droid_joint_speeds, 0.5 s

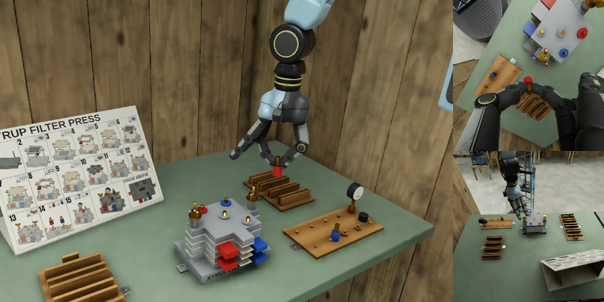R joints -16 56 12 108 -31 19 -7, 613 258 1088, 0 0 -100, 52 85 0, 5, tips 0 -15 175, 30 106 172, 0 14 178, -30 103 173. Torso joints 904. Base. Camera -208 553 1481, 90 -18 -40, -17 -98 6

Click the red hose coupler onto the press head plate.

[-0.35, 0.11, 0.04, -0.33, 0.14, 0.22, 0.18, 1.00, 0.000, 0.000, 0.000, 0.000, 0.000, 0.000, 0.000, 0.000, 0.000, 0.000, 0.000, 0.000, -0.001, 0.000, 0.000, 0.000]
